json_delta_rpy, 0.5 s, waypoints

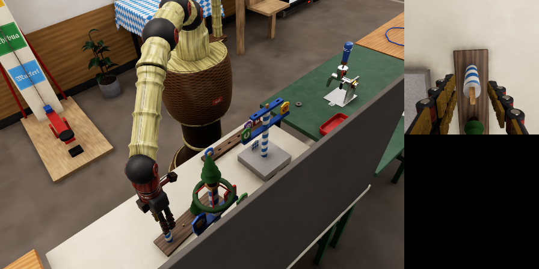R 626 -536 139, -1 1 -100, -98 -20 1, 46. Base. Camera 1168 -638 1012, -63 34 -69, 56 82 -10

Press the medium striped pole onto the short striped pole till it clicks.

{"arm": {"position": {"x": -0.1, "y": 0.6, "z": -25.3}, "rotation": {"roll": -0.1, "pitch": -0.2, "yaw": 0.0}}}
